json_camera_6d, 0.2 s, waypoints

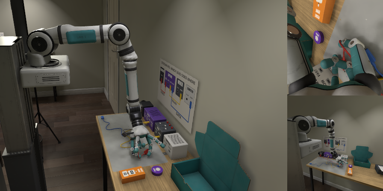R 4 305 1156, 24 93 -29, 27 22 94, 98, tips 0 -124 124, 25 -6 146, -12 -17 93, -15 21 147, -111 -36 130. Base. Camera 745, 5 -93 -37
{"arm": {"position": [0.004, 0.305, 1.156], "rotation": [-0.933, 0.298, 0.201, 0.272, 0.219, 0.937], "gripper": 0.098, "thumb": [0.000, -0.124, 0.124], "index": [0.025, -0.006, 0.146], "middle": [-0.012, -0.017, 0.093], "ring": [-0.015, 0.021, 0.147], "little": [-0.111, -0.036, 0.130]}, "base": [0.000, 0.000, 0.000]}

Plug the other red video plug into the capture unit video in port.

{"arm": {"position": [0.005, 0.305, 1.156], "rotation": [-0.933, 0.299, 0.200, 0.271, 0.219, 0.937], "gripper": 0.098, "thumb": [0.000, -0.125, 0.123], "index": [0.025, -0.008, 0.147], "middle": [-0.012, -0.017, 0.093], "ring": [-0.015, 0.020, 0.147], "little": [-0.112, -0.036, 0.129]}, "base": [0.000, 0.000, 0.000]}
